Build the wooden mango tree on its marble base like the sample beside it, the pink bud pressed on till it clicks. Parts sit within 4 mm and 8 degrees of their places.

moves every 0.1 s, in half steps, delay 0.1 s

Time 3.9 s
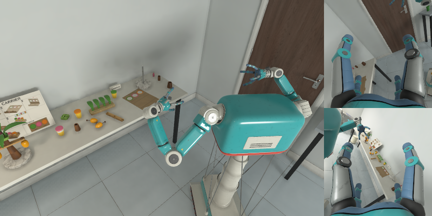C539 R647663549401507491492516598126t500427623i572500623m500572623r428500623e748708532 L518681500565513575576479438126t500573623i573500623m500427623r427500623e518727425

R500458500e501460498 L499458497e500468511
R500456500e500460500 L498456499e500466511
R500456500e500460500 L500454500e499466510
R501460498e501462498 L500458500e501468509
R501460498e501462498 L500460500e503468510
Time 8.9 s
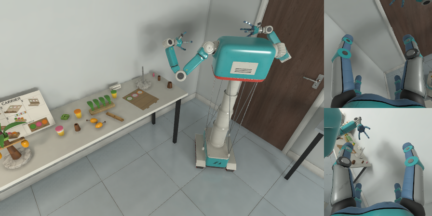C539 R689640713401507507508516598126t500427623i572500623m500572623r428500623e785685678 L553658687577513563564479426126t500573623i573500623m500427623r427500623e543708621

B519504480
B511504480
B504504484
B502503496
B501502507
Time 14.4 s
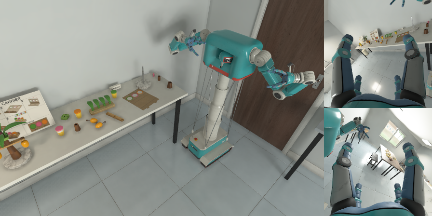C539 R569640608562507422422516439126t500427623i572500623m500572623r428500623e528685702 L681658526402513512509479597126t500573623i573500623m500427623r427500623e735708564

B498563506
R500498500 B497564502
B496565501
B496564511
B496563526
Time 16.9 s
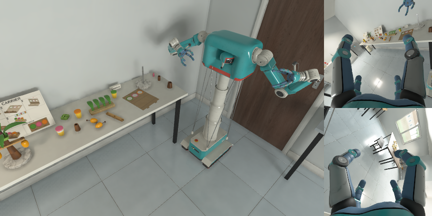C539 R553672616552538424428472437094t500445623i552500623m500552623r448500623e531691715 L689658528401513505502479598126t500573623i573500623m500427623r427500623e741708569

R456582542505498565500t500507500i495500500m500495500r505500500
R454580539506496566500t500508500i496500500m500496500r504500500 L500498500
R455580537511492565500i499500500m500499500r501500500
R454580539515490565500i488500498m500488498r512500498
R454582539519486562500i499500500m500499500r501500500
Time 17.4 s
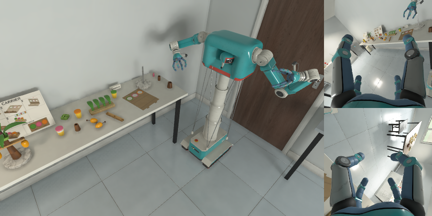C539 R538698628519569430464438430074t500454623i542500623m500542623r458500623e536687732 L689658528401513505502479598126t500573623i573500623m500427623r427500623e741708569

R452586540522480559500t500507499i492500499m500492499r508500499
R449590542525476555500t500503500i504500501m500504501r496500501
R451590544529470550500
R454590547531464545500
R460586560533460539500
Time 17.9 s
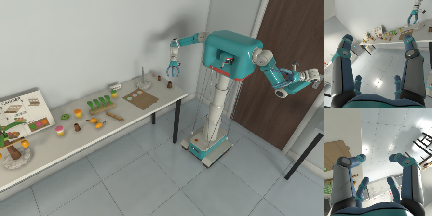C539 R525723640495587450514451414071t500458623i542500623m500542623r458500623e538683738 L689658528401513505502479598126t500573623i573500623m500427623r427500623e741708569

R474582574532458535500
R493570587532458530500
R510558597533456527500
R521548603532458524500
R527544605531460521500
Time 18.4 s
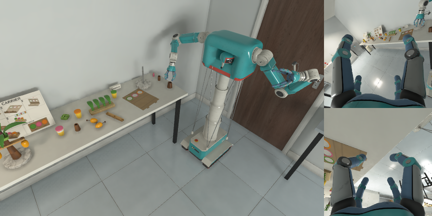C539 R523742664485595474558487419071t500457623i542500623m500542623r458500623e542673748 L689658528401513505502479598126t500573623i573500623m500427623r427500623e741708569

R529542605529464519500
R529542605528468518500
R525548602526472518500
R522554595523476514500
R512552563516486510500
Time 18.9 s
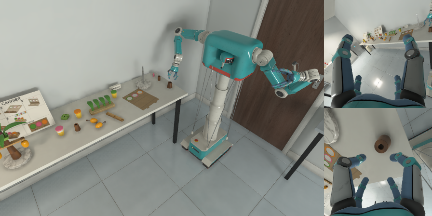C539 R530756693474596492579516440072t500457623i542500623m500542623r458500623e548664757 L689658528401513505502479598126t500573623i573500623m500427623r427500623e741708569

R499548527507494505500
R496530505502498501500
hold
hold
hold
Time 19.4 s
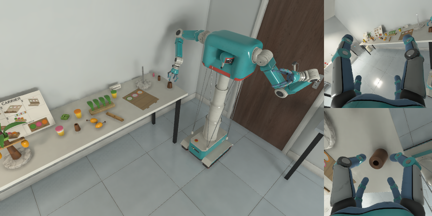C539 R529763696472596494580520443072t500457623i542500623m500542623r458500623e550668757 L689658528401513505502479598126t500573623i573500623m500427623r427500623e741708569

R500498500
hold
hold
R498496499
hold
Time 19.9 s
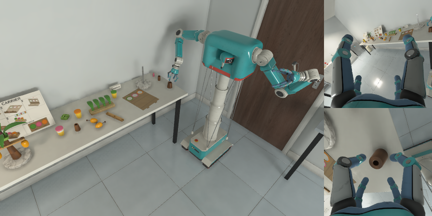C539 R529763696472596494580520443072t500457623i542500623m500542623r458500623e550668757 L689658528401513505502479598126t500573623i573500623m500427623r427500623e741708569

hold
hold
R489516494
R480536491501500503500
R482548491
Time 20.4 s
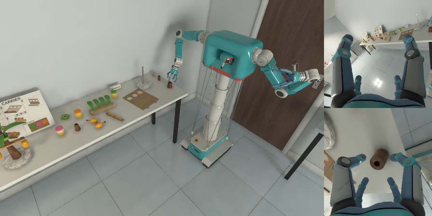C539 R527767695471596494580520443072t500457623i542500623m500542623r458500623e550673756 L689658528401513505502479598126t500573623i573500623m500427623r427500623e741708569

R487550493499500502500
R495544496
R500532500
R500522500
R500514500
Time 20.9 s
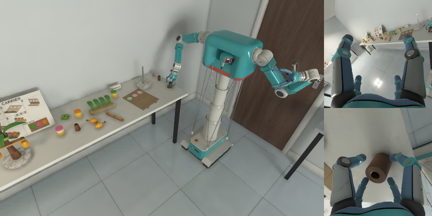C539 R525778694471595494580521443072t500457623i542500623m500542623r458500623e552682753 L689658528401513505502479598126t500573623i573500623m500427623r427500623e741708569

hold
hold
Rt500504500i496500500m500496500r504500500
Rt500505500i495500500m500495500r505500500
Rt500505500i495500500m500495500r505500500
Rt500505500i495500500m500495500r505500500
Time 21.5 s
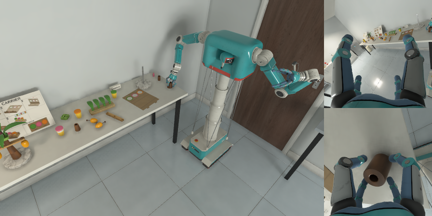C539 R525778694471595494580521443063t500462623i539500623m500539623r461500623e552683753 L689658528401513505502479598126t500573623i573500623m500427623r427500623e741708569

Rt500505500i495500500m500495500r505500500
Rt500505500i495500500m500495500r505500500
Rt500505500i495500500m500495500r505500500
Rt500505500i494500500m500494500r506500500
Rt500505500i494500500m500494500r506500500
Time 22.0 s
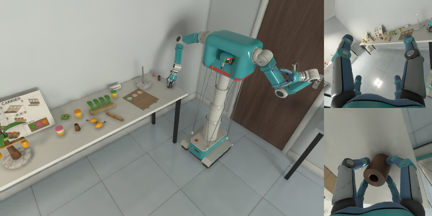C539 R525778694471595494580521443049t500469623i532500623m500532623r468500623e552683753 L689658528401513505502479598126t500573623i573500623m500427623r427500623e741708569

Rt500505500i494500500m500494500r506500500
Rt500501500i498500500m500498500r501500500
Rt500504499i493500498m500493498r506500498
Rt500508497i488500496m500488496r511500496
Rt500510496i485500494m500485494r515500494
Rr514500495
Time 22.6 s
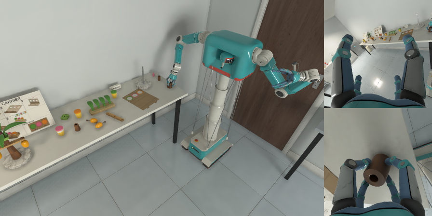C539 R525778694471595494580521443044t500471623i529500623m500529623r472500623e552683753 L689658528401513505502479598126t500573623i573500623m500427623r427500623e741708569

hold
hold
R500488500
R500472500e500486506
R493448502
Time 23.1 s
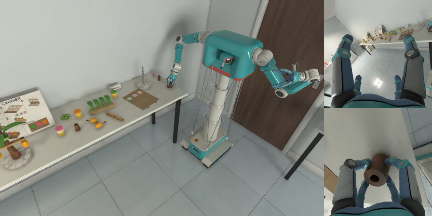C539 R525776694471595494580521443044t500472623i529500623m500529623r472500623e552681754 L689658528401513505502479598126t500573623i573500623m500427623r427500623e741708569

R484428503500502500500
R468410506500508506500
R453398507499512515500
R442396509499512527500
R433400508499514540500
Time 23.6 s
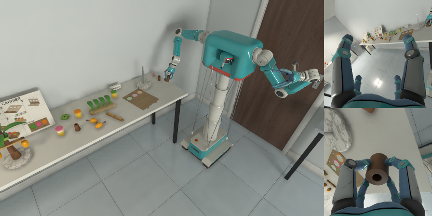C539 R515752696460591496572529438042t500472622i528500622m500528622r472500623e548662757 L689658528401513505502479598126t500573623i573500623m500427623r427500623e741708569

R426410510497516545500
R418418511493516544500
R409426512493518525500i488499496m500488496
R404434515495518502500
R404440513496516482500
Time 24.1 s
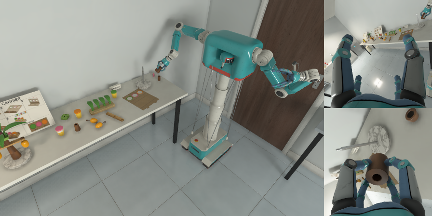C539 R491731699437577501552543426042t500472622i528500622m500528622r472500623e545649755 L689658528401513505502479598126t500573623i573500623m500427623r427500623e741708569

R409444512497516467500
R407440512497516461500
R402436512496516458500
R399438511496516463500
R399444511499512474500
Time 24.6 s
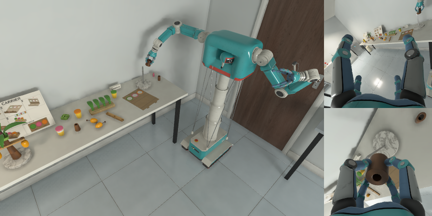C539 R465715703467594506551523417042t500472622i528500622m500528622r472500623e536651746 L689658528401513505502479598126t500573623i573500623m500427623r427500623e741708569

R421468508499508485500
R454500505
R481516506502502501500i488499496r513499495
R494508504i488499496r513499495
Ri488499496m499488496r513499495
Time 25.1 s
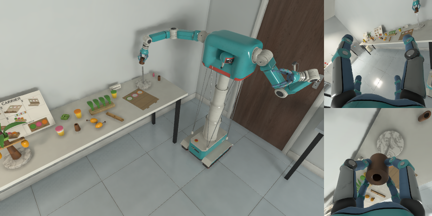C539 R453714704474596507549519415042t500472622i528500622m500528622r472500623e530658736 L689658528401513505502479598126t500573623i573500623m500427623r427500623e741708569

Ri488499496m499488496r513499495
Ri488499496m499488496r513499495
Ri488499496m499488496r513499495
Ri488499496m499488496r513499495
Ri488499496m499488496r513499495
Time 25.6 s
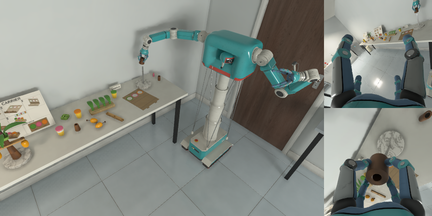C539 R453714704473596507549520415042t500472622i528500622m500528622r472500623e530658737 L689658528401513505502479598126t500573623i573500623m500427623r427500623e741708569

R501496503i488499496m499488496r513499495
Ri488498496m499488496r513498495
Ri488498496m499488496r513498495
Rt500509497i489498496m499489496r513498495
R500500500499500497500t500508497i490498497m499490497r512498496
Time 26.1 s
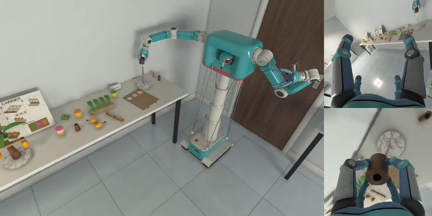C539 R453713704473596507549520415042t500472622i528500622m500528622r472500623e530658737 L689658528401513505502479598126t500573623i573500623m500427623r427500623e741708569

R498504499496500488500t500506498i492498498m499492498r510498497
R498508499495500479500i493498498m499493498r509498497
R498510499494500475500t500505499i494498499m499494499r508498498
R498512499493500476500t500504499i494498499m499495499r507498498
R501518498496500486500i495498499m499495499r507498498
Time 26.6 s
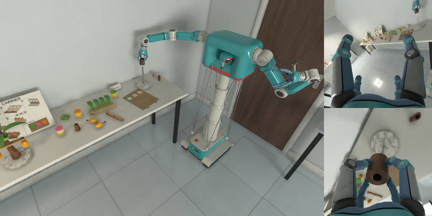C539 R453716704491600502551507414043t500472623i528500623m500528623r472500623e526661729 L689658528401513505502479598126t500573623i573500623m500427623r427500623e741708569

R502522501i495498499m499495499r507498498
R502524501i495498499m499495499r506498498
R499528502i495498499m499495499r506498498
R500538500i495498499m499496499r506498499
R501548498i495498499m499496499r506498499
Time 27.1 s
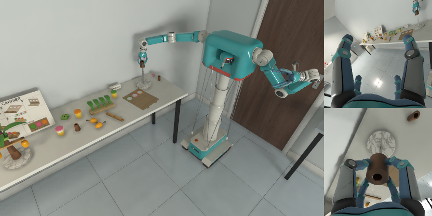C539 R453723704493600502551506414043t500472623i529500623m500529623r472500623e525664726 L689658528401513505502479598126t500573623i573500623m500427623r427500623e741708569

R500554500i495498499m499496499r506498498
R502550501501500504500i496498499m499496499r507498498
R503536503505500521500i496498499m499496499r507498498
R504522501509500539500i495498498m499496499r506498498
R506514500509500546500i495498498m499496499r506499498
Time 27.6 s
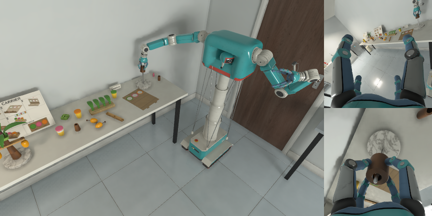C539 R453737704478597506549517415044t500472623i529500623m500529623r472500623e529671731 L689658528401513505502479598126t500573623i573500623m500427623r427500623e741708569

R507516498509500546500i495499498m499495499r506499498
R507520498511500546500i495499499m499495499r506499498
R507520498511500546500t500503499i495499499m499495499r506499498
R506520500511500546500i495499499m499495499r507499498
R504524499509500541500i494499499m499495499r507499498
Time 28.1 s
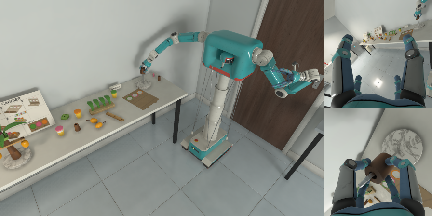C539 R454741703439578515536544418047t500470623i531500623m500530623r469500624e536672741 L689658528401513505502479598126t500573623i573500623m500427623r427500623e741708569

R502538501506500525500i493498499m499494499r509498497
R500550500t500506498i492498499m499494499r509498497
R497554501501500503500i491498499m499494499r510498497
R497554501i491498499m499494499r510498497
R498552499i491498499m499494499r510498497
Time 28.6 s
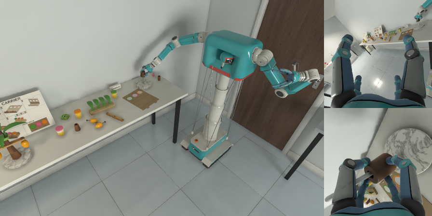C539 R454753703431571516532549419050t500468624i533500623m500531623r468500624e538682739 L689658528401513505502479598126t500573623i573500623m500427623r427500623e741708569

R498552499i491498498m499494499r510498497
R498554499i491498498m499494499r510498497
R498554499i491498498m499494499r510498497
R498554499i491498499m499494499r510498497
R498550499i491498499m499494499r510498497
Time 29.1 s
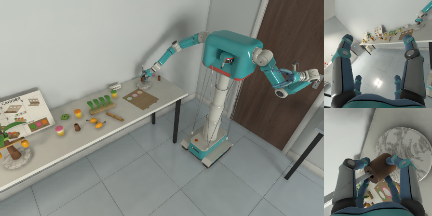C539 R454767703431571516532549419050t500468624i533500623m500531623r468500624e540691733 L689658528401513505502479598126t500573623i573500623m500427623r427500623e741708569

R498538499i491498499m499494499r510498497
R498524499i491498498m499494499r510498497
R498512499i491498498m499494499r510498497
Ri491498498m499494499r510498497
Ri491498498m499494499r510498497
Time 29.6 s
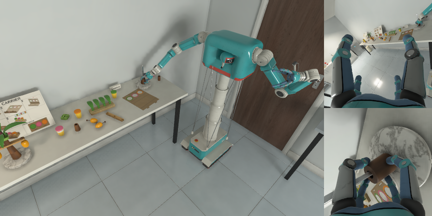C539 R454772703431571516532549419050t500468624i533500624m500531623r468500624e540694730 L690658528401513505502479598126t500573623i573500623m500427623r427500623e741708569

Ri491498498m499494499r510498497
R498500499500500500500i491498498m499494499r510498497
Ri491498498m499494499r510498497
Ri491498498m499494499r510498497
Ri491498498m499494499r510498497
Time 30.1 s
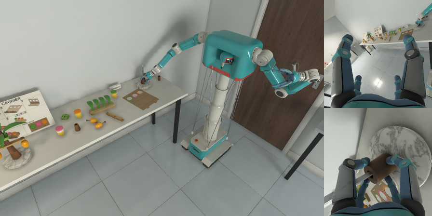C539 R454772703431571516532549419050t500468624i533500623m500531623r468500624e540694730 L689658528401513505502479598126t500573623i573500623m500427623r427500623e741708569

R500498500500500500500i491498498m499494499r510498497
Ri491498498m499494499r510498497
Ri491498498m499494499r510498497
Ri491498498m499494499r510498497
R500498500500500500500i491498498m499494499r510498497
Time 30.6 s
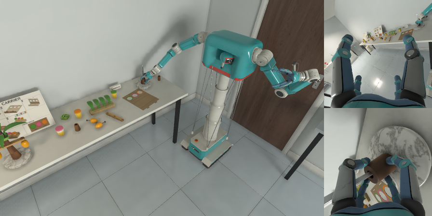C539 R454772703432571515533549419050t500468623i533500623m500531623r468500624e540694731 L689658528401513505502479598126t500573623i573500623m500427623r427500623e741708569

Ri491498498m499494499r510498497
Ri491498498m499494499r510498497
Ri491498498m499494499r510498497
Ri491498498m499494499r510498497
Rt500504499i495499499m500497499r505499498
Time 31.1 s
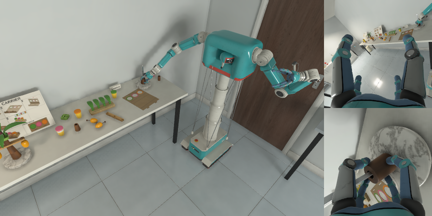C539 R454772703432572515533548419050t500468623i533500623m500531623r468500624e540693731 L689658528401513505502479598126t500573623i573500623m500427623r427500623e741708569

Rt500501500i499500500m500499500r501500500
Rt500498500i502500500m500502500r499500500
Rt500497500i503500500m500503500r497500500
Rt500496500i504500500m500504500r496500500
Rt500493500i508500500m500508500r492500500
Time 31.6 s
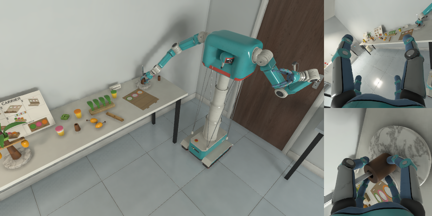C539 R454772703432571515533548419056t500465624i535500624m500534623r465500624e540694731 L689658528401513505502479598126t500573623i573500623m500427623r427500623e741708569

Ri506500500r493500500
Rr496500499
Ri501500500
hold
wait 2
R507494498
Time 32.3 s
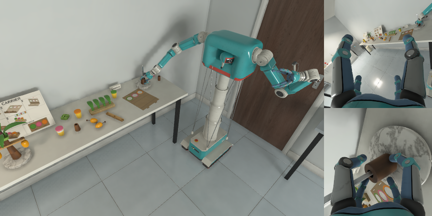C539 R454772703432571515533549419068t500459624i541500624m500541623r459500623e540694731 L689658528401513505502479598126t500573623i573500623m500427623r427500623e741708569

R516490497501502503500
R531474492
R546458484500502500500
R555450458498500493500
R556450431496500486500t500505500i495500500m500495500r504500500
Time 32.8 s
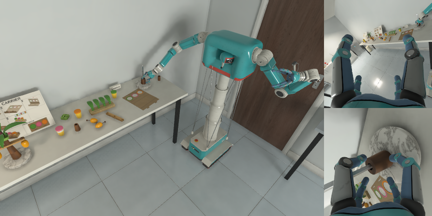C539 R462765700432571516532549419068t500459624i541500624m500541623r459500623e542690737 L689658528401513505502479598126t500573623i573500623m500427623r427500623e741708569

R545460408495500477500t500504499i495500499m500495499r505500499
R533474399494500470500t500508498i489500498m500489498r510500498
R524486415493500472500t500502500i498500500m500498500r502500500
R514490441495500479500t500505499i494500499m500494499r506500499
R506494470t500499501i503500501m500503501r498500501
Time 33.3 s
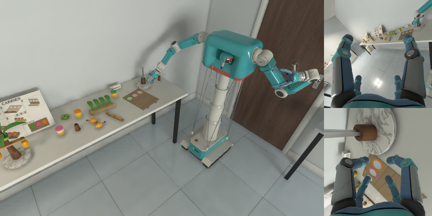C539 R473758677449585512541537417055t500465623i534500623m500533623r466500622e536689728 L689658528401513505502479598126t500573623i573500623m500427623r427500623e741708569

hold
hold
Rt500499500
hold
B503500500
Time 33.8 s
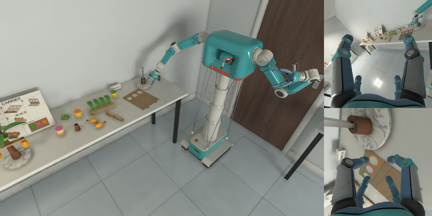C539 R473758675451586512542535416058t500465623i536500623m500536623r464500623e536690728 L689658528401513505502479598126t500573623i573500623m500427623r427500623e741708569

B509500500
B515500500
B520500502
B526501503
L499498497 B533501504
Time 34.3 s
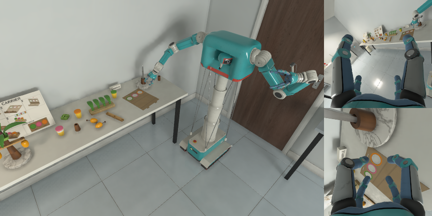C539 R466758671451586512541535416058t500465623i536500623m500536623r464500623e529690723 L681658522401513506503479598126t500573623i573500623m500427623r427500623e733708562

B538501504
R499500497 B543501504
B548501503
B553501503
B558501503
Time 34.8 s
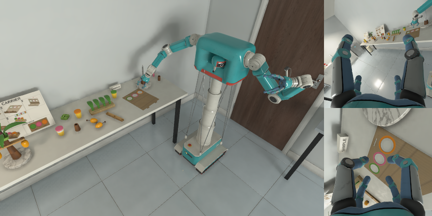C539 R448758654451586512541535416058t500465623i536500623m500536623r464500623e510690706 L663658506401513506503479598126t500573623i573500623m500427623r427500623e714708546

B561502503
B564502502
B567502501
B569502500
B571502499
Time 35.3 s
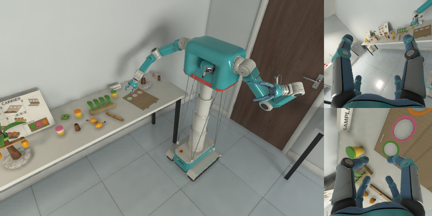C539 R420758630451586512542535416058t500465623i536500623m500536623r464500623e483690683 L636658483401513505502479598126t500573623i573500623m500427623r427500623e688708524

B572501498
B573501497
B573501496
B572501496
B571501496
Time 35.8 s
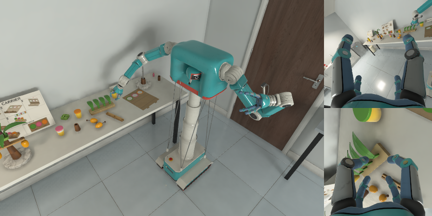C539 R390758604451586512542535416058t500465623i536500623m500536623r464500623e453690657 L606658457401513505502479598126t500573623i573500623m500427623r427500623e658708498

B571500495
B568500495
B566500496
B563500497
B559500496
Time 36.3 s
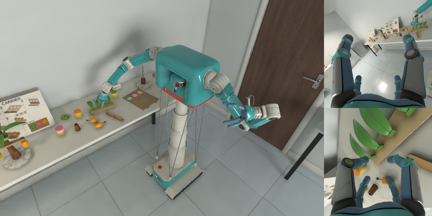C539 R362758580451586512542535416058t500465623i536500623m500536623r464500623e425690633 L578658432401513506503479598126t500573623i573500623m500427623r427500623e630708473

B555499496
B550499496
B546499498
B542499500
B536499500
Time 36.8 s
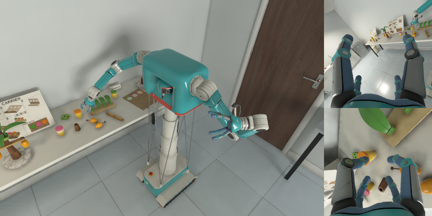C539 R342758564451586512541535416058t500465623i536500623m500536623r464500623e405690616 L556658414401513506503479598126t500573623i573500623m500427623r427500623e609708455

B530499500
B524499501
B518499502
B512499502
B506499502
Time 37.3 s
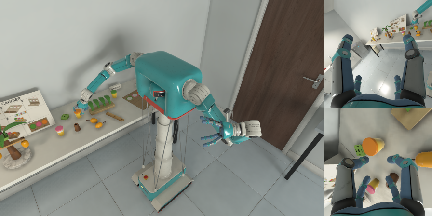C539 R333758557451586513541535416058t500465623i536500623m500536623r464500623e397690609 L547658406401513507504479598126t500573623i573500623m500427623r427500623e599708447

hold
hold
hold
hold
hold
